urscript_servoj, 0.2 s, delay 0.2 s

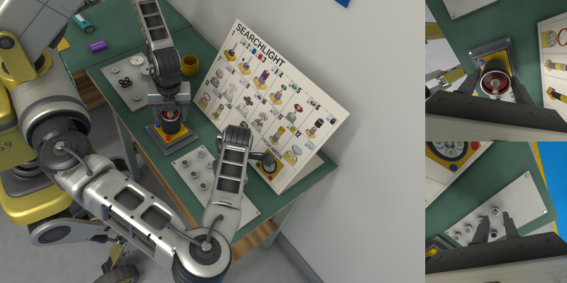R joints 94 70 -105 118 -95 79 -115, 373 -294 49, 0 0 -100, -28 -96 0, 30. L joints 102 6 -105 106 -82 74 -17, 327 -43 83, 0 0 -100, 91 -42 0, 67. Torso joints 357. Base. Camera 89 -610 860, 32 46 -83, 87 -49 6
servoj([1.6353, 1.2131, -1.8373, 2.0652, -1.6520, 1.3744, -2.0028]) # right
rq_move(186) # right
servoj([1.7789, 0.1094, -1.8251, 1.8558, -1.4351, 1.2927, -0.3024]) # left
rq_move(100) # left
set_torso([0.357])
set_base([0.000, 0.000, 0.0000])

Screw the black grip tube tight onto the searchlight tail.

servoj([1.8070, 0.1046, -1.8520, 1.8551, -1.4062, 1.2620, 0.5916]) # left
set_base([0.000, 0.000, -0.0002])
